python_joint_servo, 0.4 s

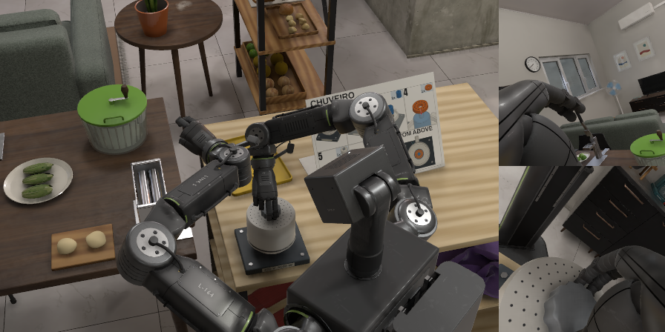R joints 110 44 -128 85 144 -80 -113, 468 -221 158, 0 0 -100, -72 69 0, 46, tips 12 9 105, 21 68 106, 5 68 106, -9 34 55, -18 33 50. L joints 118 17 -97 106 33 -73 115, 574 -81 441, 65 -37 -67, -75 -15 -64, 76, tips 13 5 104, 20 -84 105, 5 -83 105, -8 -33 56, -18 -33 50. Torso joints 710. Base. Camera -342 722 1412, 51 -55 -66, -75 -66 -3
right.servo_j([1.925, 0.761, -2.236, 1.489, 2.514, -1.396, -1.973])
right.gripper.move(0.046)
right.move_thumb(0.012, 0.009, 0.105)
right.move_index(0.021, 0.068, 0.106)
right.move_middle(0.005, 0.068, 0.106)
right.move_ring(-0.009, 0.034, 0.055)
right.move_little(-0.018, 0.033, 0.050)
left.servo_j([2.054, 0.293, -1.690, 1.842, 0.573, -1.279, 2.015])
left.gripper.move(0.076)
left.move_thumb(0.013, 0.005, 0.104)
left.move_index(0.020, -0.084, 0.105)
left.move_middle(0.005, -0.083, 0.105)
left.move_ring(-0.008, -0.033, 0.056)
left.move_little(-0.018, -0.033, 0.050)
torso.move(0.710)
base.move(0.000, 0.000, 0.000)

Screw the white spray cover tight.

right.servo_j([1.929, 0.969, -2.172, 1.678, 2.422, -1.090, -1.457])
right.gripper.move(0.029)
right.move_thumb(0.017, 0.053, 0.090)
right.move_index(0.018, 0.048, 0.101)
right.move_middle(0.005, 0.047, 0.098)
right.move_ring(-0.009, 0.034, 0.052)
right.move_little(-0.018, 0.033, 0.048)
left.servo_j([2.054, 0.294, -1.690, 1.842, 0.574, -1.279, 2.015])
left.move_index(0.020, -0.085, 0.105)
left.move_little(-0.018, -0.033, 0.049)
